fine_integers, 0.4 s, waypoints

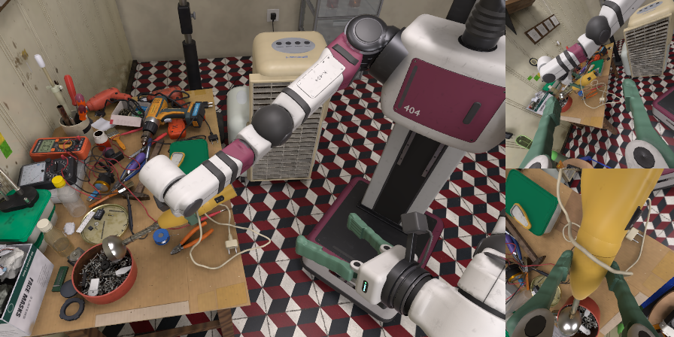R 529 -374 149, -30 -17 -94, 37 89 -28, 54. L 507 -36 350, -26 -91 -33, -91 34 -23, 100. Camera 797 35 813, -52 -41 -75, -62 78 0
52914,-37396,14869,-6055,-28002,3447,5382,50662,-3582,35042,10275,-17680,10145,10000

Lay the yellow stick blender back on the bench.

53350,-39558,14742,-780,-28513,7047,4582,50587,-3490,35123,10265,-17684,10156,10000
